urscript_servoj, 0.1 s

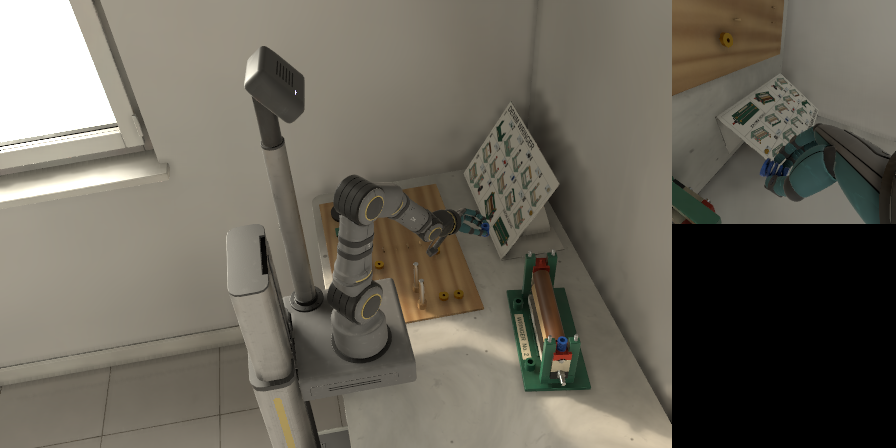R joints -37 3 1 141 14 -27 -79, 431 234 973, 82 -17 -55, 18 98 -3, 16, tips 13 24 105, 18 53 105, 3 53 105. Torso joints 541. Base. Camera 13 -1085 2283, 2 74 -67, 98 -13 -12
servoj([-0.6480, 0.0596, 0.0148, 2.4533, 0.2434, -0.4792, -1.3765])
rq_move(203)
set_thumb([0.013, 0.024, 0.105])
set_index([0.018, 0.053, 0.105])
set_middle([0.003, 0.053, 0.105])
set_torso([0.541])
set_base([0.000, 0.000, 0.0000])

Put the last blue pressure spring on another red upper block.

servoj([-0.5555, 0.0414, -0.0395, 2.4115, -0.0619, -0.4144, -1.1733])
rq_move(252)
set_thumb([0.013, 0.032, 0.103])
set_index([0.018, 0.049, 0.104])
set_middle([0.004, 0.051, 0.104])
